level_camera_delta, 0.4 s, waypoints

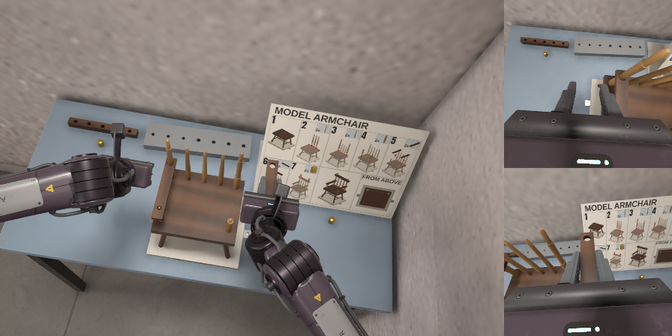R 131 860 385, 11 52 85, 99 0 -13, 24. L -169 906 439, 8 82 56, 99 0 -14, 38. Base. Camera 1191, 9 89 44, 99 -10 0

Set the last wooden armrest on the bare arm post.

R444452508500500500477 L500500500500500500499 B500500500
